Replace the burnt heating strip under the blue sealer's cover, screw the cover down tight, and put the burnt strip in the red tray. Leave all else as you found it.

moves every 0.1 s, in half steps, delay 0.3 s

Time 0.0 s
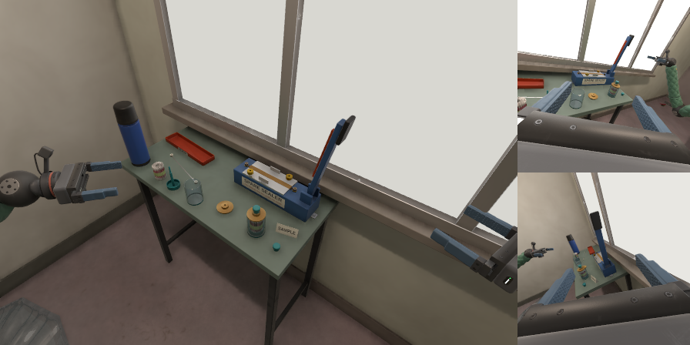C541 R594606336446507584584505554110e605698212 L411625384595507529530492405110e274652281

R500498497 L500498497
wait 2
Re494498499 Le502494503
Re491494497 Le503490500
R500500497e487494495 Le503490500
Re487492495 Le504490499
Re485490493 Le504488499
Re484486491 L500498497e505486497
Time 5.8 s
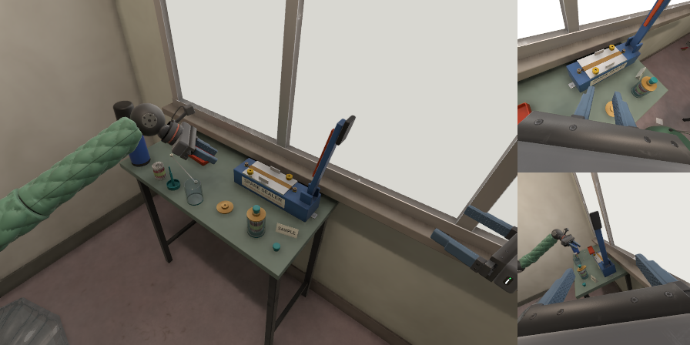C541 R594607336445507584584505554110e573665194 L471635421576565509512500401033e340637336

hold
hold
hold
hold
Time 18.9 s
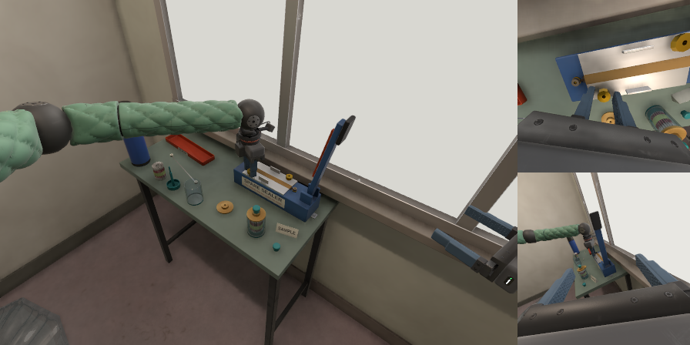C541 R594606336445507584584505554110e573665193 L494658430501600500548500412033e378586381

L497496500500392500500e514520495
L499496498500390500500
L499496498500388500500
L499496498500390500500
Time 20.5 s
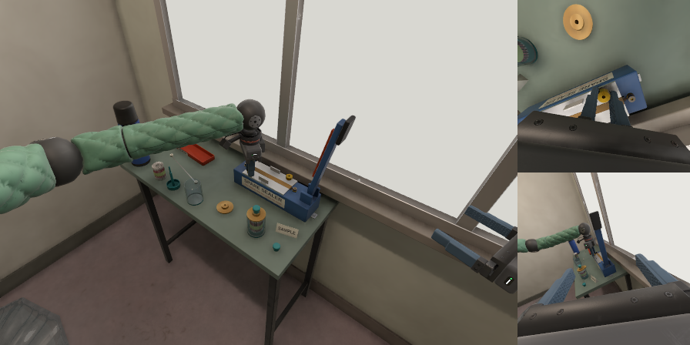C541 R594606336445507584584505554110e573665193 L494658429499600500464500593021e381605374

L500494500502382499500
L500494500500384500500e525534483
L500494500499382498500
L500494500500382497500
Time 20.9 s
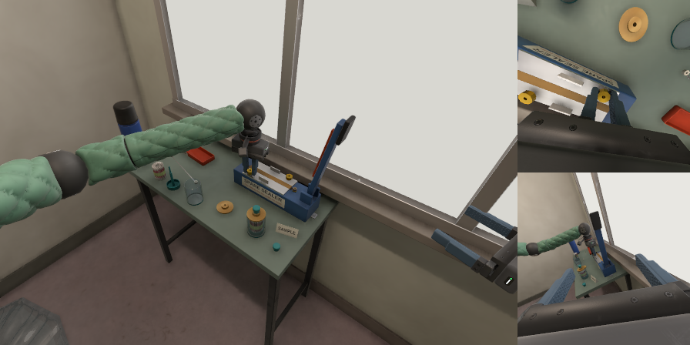C541 R594606336445507584584505554110e573665193 L494658429500600500406500534021e383612370

L498492501502382499500
L498492501502382499500e533536477
L500492500502382499500e534534476
L499492498500382500500e538536474
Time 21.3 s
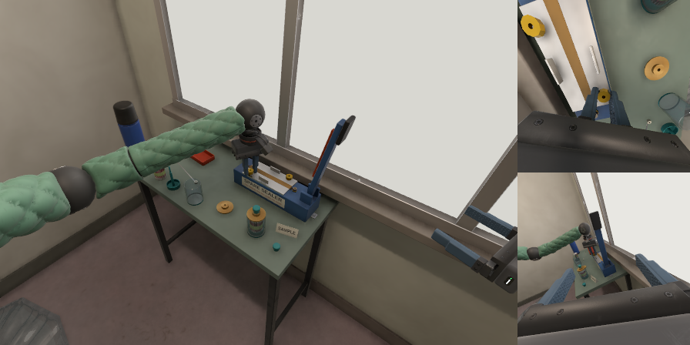C541 R594606336445507584584505554110e573665193 L494658429500600499409500459021e386620366

L499492498500382500500e544540472
L499492498500384500500e545538471
L499490498502396499500
L499490498500442497500
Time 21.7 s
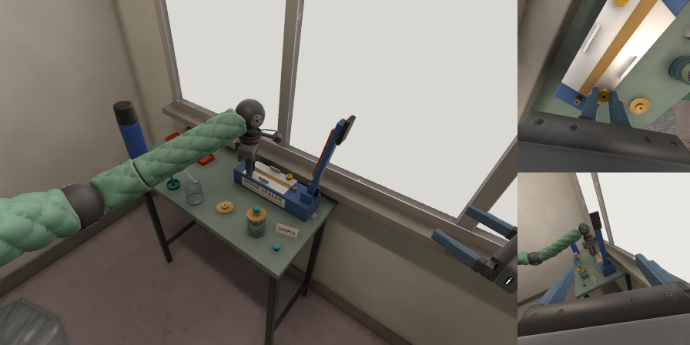C541 R594606336445507584584505554110e573665193 L494658429500600500484500401020e392629360

hold
hold
L497492500500504500513
L499492498500516500500
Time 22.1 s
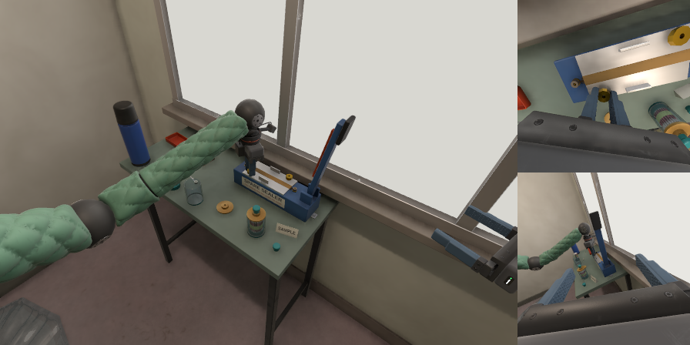C541 R594606336445507584584505554110e573665193 L494658430500600500542500409020e398636354

L499492498500554500500
L497494500500596500500e477460533
L496500501500614500500
L497502500499616498500
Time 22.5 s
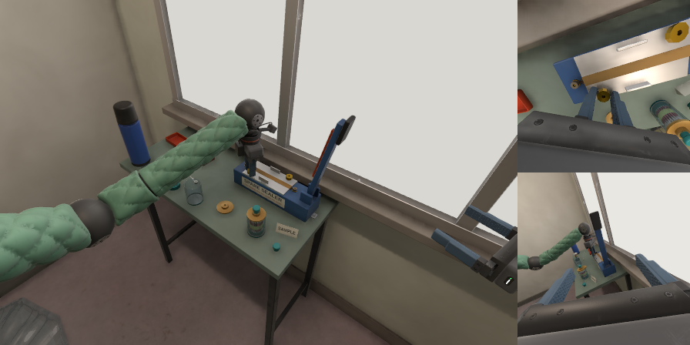C541 R594606336445507584584505554110e573665193 L495657429501600500533500405033e398636354

L499500498499618498500e478456532
L497498500500618500500
L497496500500618500500
L499498498500620500500
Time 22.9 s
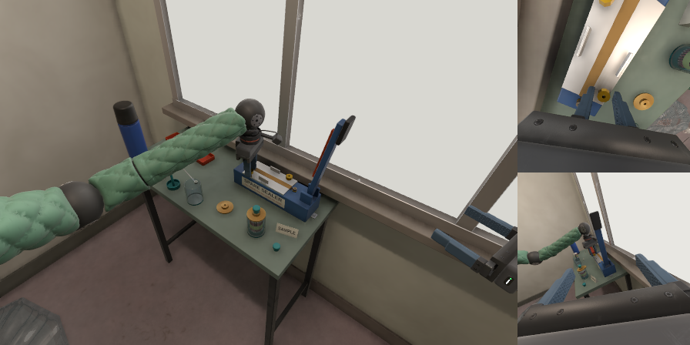C541 R594606336445507584584505554110e573665193 L495658429500600500451500413033e391628361

L499498498499618498500e490458524
L497496500499618498500
L497496500500616500500
L498498497500612500500
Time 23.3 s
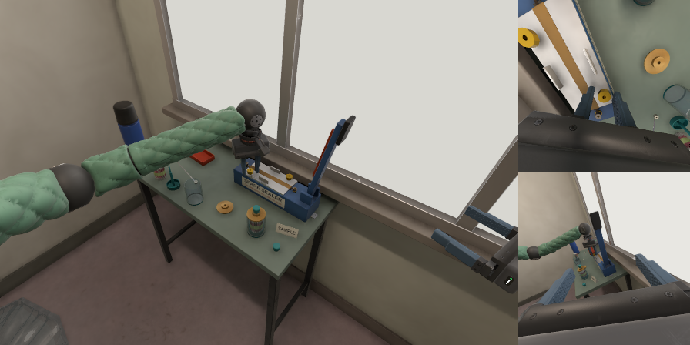C541 R594606336445507584584505554110e573665193 L495658429500600500402500482033e386619367

L497496500499612498500e499464520
L497496500500614500500
L497496500502612499500
L499496498500612500500
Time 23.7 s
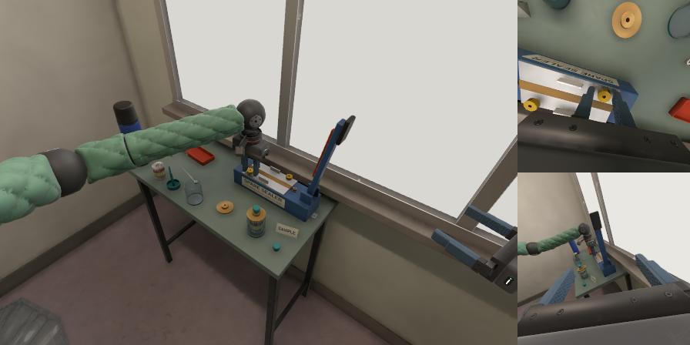C541 R594606336445507584584505554110e573665193 L494658429500600500423500563033e383611371

L497496500500614500500
L499496498500612500500e505470514
L499498498500614500500
L499496498499612498500
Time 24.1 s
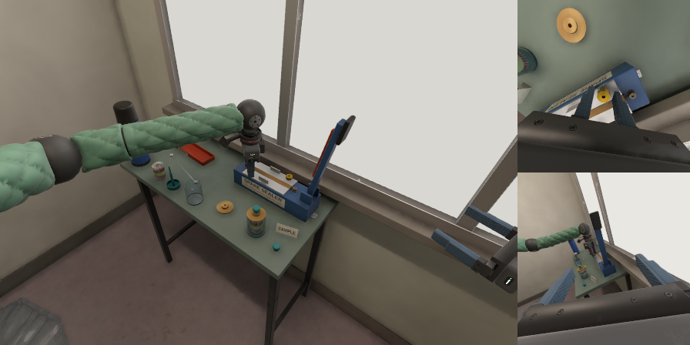C541 R594606336445507584584505554110e573665193 L495658430500600500495500600033e381603374

L497496500499612498500
L497496500500614500500
L497496500502614499500e508474511
L499498498502612499500
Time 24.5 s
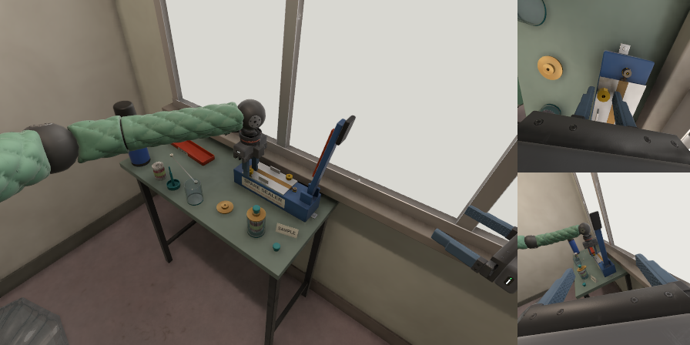C541 R594606336445507584584505554110e573665193 L495658429500600500571500570033e380597377

L497496500500612500500
L498498497500612500500
L497496500500612500500
L497496500500610500500e511478509
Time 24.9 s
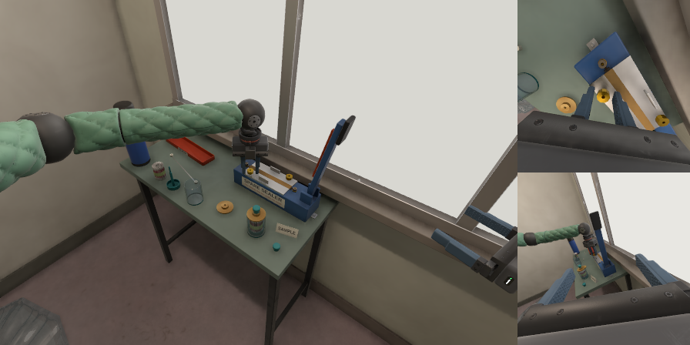C541 R594606336445507584584505554110e573665193 L495658430500600501600500494033e379592379

L499496498500602500500
L499496498499560498500
L498496497499520498500
hold
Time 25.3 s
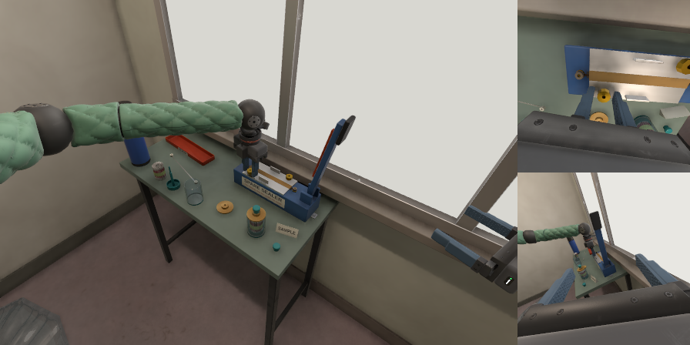C541 R594606336445507584584505554110e573665193 L494658430500600500562500422033e379587380

hold
L497498500500492500467
L499498498500478500500
L499498498500444500500
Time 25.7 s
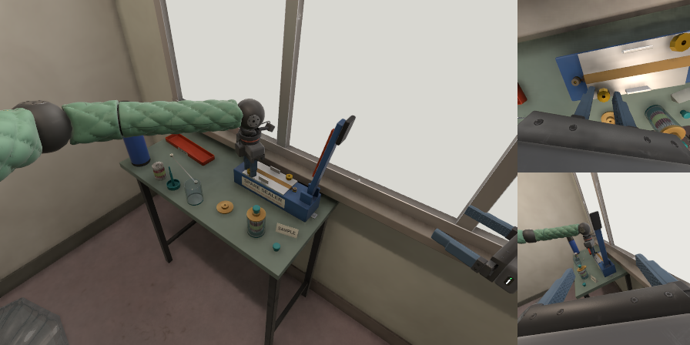C541 R594606336445507584584505554110e573665193 L494657429501600500548500412033e378586381

L497498500500408500500
L499498498500392500500e514520495
L499498498500388500500
L499498498500386500500
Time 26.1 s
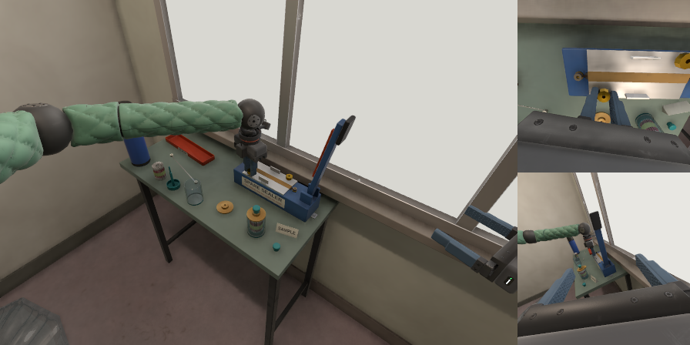C541 R594606336445507584584505554110e573665193 L494658430500600500572500430021e378587380

L499498498500390500500
L499498498500390500500
L499498498500390500500e517524493
L499498498500390500500
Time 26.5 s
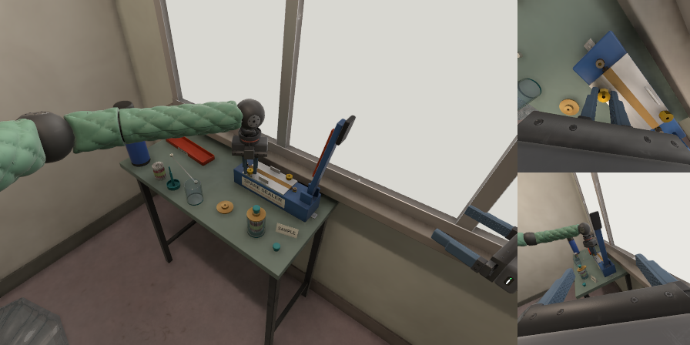C541 R594606336445507584584505554110e573665193 L494658430500600500600500507021e378591379

L499498498500390500500
L499498498500388500500
L499498498499388498500e518528490
L499498498499390498500
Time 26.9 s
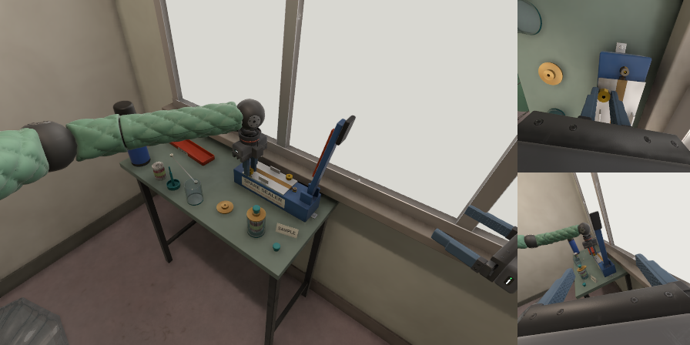C541 R594606336445507584584505554110e573665193 L494657430500600501563499578021e379596377

L499498498499390498500
L500498500499386498500
L500496500499388498500e521530488
L500496500499390498500
